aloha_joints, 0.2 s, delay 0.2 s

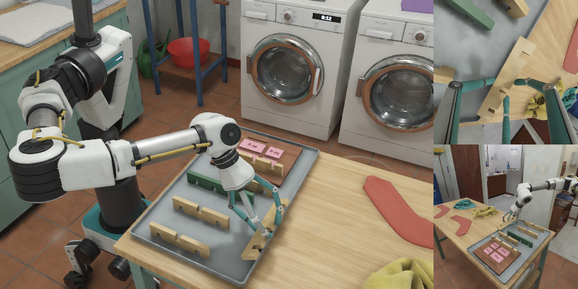R joints 115 49 -105 106 -110 68 -116, 674 -178 50, 51 -1 -86, 86 -3 52, 46, tips 0 -34 200, 22 14 200, -23 15 199. Torso joints 217. Base. Camera 902 -824 857, -38 68 -62, 89 46 -4
[2.004, 0.854, -1.834, 1.842, -1.912, 1.188, -2.025, 0.26, 0.000, -0.034, 0.200, 0.022, 0.014, 0.200, -0.023, 0.015, 0.199, 0.217, 0.000, 0.000, 0.000]

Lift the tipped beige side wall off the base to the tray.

[2.005, 0.847, -1.853, 1.818, -1.882, 1.167, -2.040, 0.17, 0.000, -0.026, 0.198, 0.021, 0.009, 0.199, -0.021, 0.009, 0.198, 0.217, 0.000, 0.000, 0.000]
